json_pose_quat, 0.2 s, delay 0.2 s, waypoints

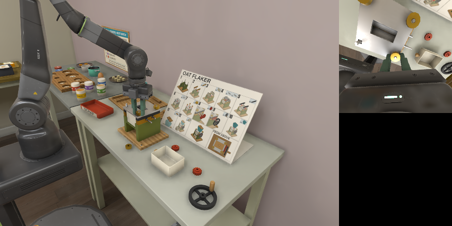R 405 -202 1018, 0 0 -100, 48 -88 1, 25. Base. Camera -20 -872 1431, 59 66 -47, 76 -65 2
{"arm": {"position": [0.405, -0.202, 1.018], "rotation": [0.002, 0.970, 0.245, 0.001], "gripper": 0.025}, "base": [0.000, 0.000, 0.000]}

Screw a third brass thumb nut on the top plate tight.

{"arm": {"position": [0.406, -0.202, 1.019], "rotation": [0.001, 0.997, 0.077, 0.001], "gripper": 0.019}}
